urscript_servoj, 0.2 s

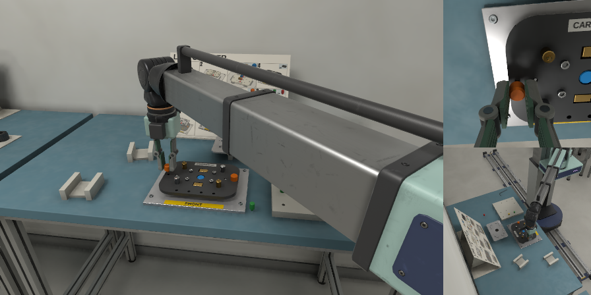R joints 48 91 187 187 0 -91 44, 608 -620 909, 0 0 -100, -100 3 0, 16. Torso joints 630. Base. Camera 385 -22 1279, 12 -88 -46, -99 -14 0
servoj([0.8385, 1.5906, 0.187, 0.187, 0.0008, -1.5906, 0.7664])
rq_move(211)
set_torso([0.630])
set_base([0.000, 0.000, 0.0000])

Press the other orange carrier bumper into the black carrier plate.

servoj([0.8396, 1.5764, 0.187, 0.187, 0.0006, -1.5761, 0.7652])
rq_move(232)
